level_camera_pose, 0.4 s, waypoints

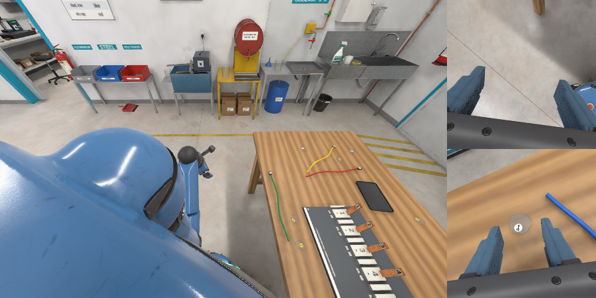R 874 714 -136, 68 71 -18, -26 0 -97, 52. L -94 638 462, 19 90 39, 46 27 -84, 94. Base. Head 42 47. Camera 772, 0 73 68, 100 0 0
R719678216568571482474500403052 L477660366519590539546527416094 B500500500 E500500

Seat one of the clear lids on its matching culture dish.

R723681216568571482474500403052
